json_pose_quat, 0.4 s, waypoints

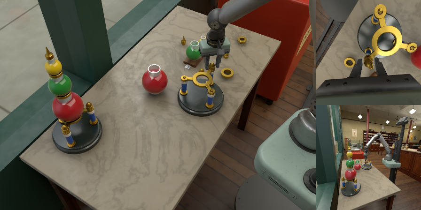R 499 7 139, 0 0 -100, 51 86 0, 34. Base. Camera -106 814 1085, 49 -41 -77, -67 -74 -3
{"arm": {"position": [0.499, 0.007, 0.139], "rotation": [0.000, -0.266, -0.964, 0.001], "gripper": 0.034}, "base": [0.000, 0.000, 0.000]}

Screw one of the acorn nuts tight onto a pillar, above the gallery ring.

{"arm": {"position": [0.500, 0.007, 0.138], "rotation": [0.000, -0.115, -0.993, 0.001]}, "base": [0.000, -0.001, 0.000]}
